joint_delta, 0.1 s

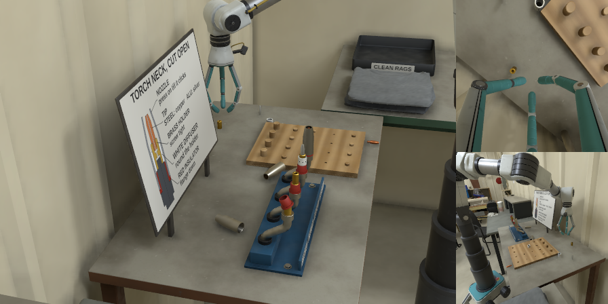R joints 51 76 -73 86 83 -69 -67, 462 -611 95, -1 2 -100, 24 97 2, 26, tips 0 -20 199, 17 10 199, -17 10 200. Torso joints 503. Base. Camera 831 1052 869, -20 -86 -48, -97 24 -2

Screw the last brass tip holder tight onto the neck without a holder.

R504461476384513529384499t500501500i500500500m500500500 B500500500
